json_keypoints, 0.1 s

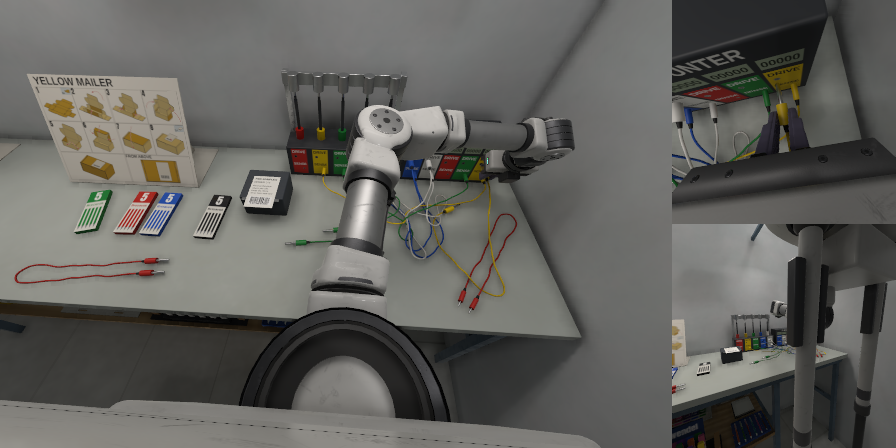R 800 -389 86, 49 -1 -87, -1 -100 1, 13. Base. Head 4 54. Camera 243 5 585, 59 4 -81, 6 -100 0
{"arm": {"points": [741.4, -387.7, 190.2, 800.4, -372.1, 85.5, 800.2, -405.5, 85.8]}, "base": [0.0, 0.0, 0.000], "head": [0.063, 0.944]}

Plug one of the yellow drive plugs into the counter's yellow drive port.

{"arm": {"points": [751.8, -388.3, 190.5, 810.8, -379.5, 86.0, 810.7, -399.5, 86.1]}, "head": [0.060, 0.942]}
